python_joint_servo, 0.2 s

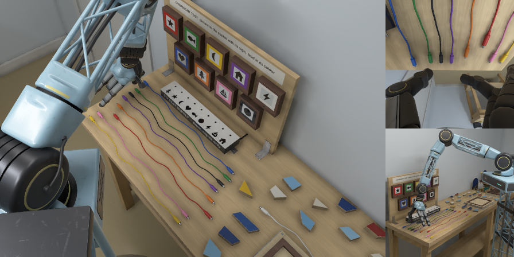R joints 35 67 25 99 -29 9 -122, 750 -110 78, 24 23 -94, -57 82 5, 62, tips 0 -52 175, 30 125 157, 0 33 161, -30 125 157. Torso joints 822. Base. Camera -302 -284 1156, 60 -6 -80, -10 -99 0
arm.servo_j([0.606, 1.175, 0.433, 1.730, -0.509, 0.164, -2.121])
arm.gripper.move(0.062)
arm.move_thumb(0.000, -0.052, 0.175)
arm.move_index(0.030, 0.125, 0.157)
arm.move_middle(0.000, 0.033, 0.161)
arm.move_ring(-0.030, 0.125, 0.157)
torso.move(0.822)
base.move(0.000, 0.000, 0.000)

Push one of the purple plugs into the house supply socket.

arm.servo_j([0.595, 1.194, 0.428, 1.714, -0.516, 0.145, -2.122])
arm.gripper.move(0.043)
arm.move_thumb(0.000, -0.041, 0.165)
arm.move_middle(0.000, 0.023, 0.160)
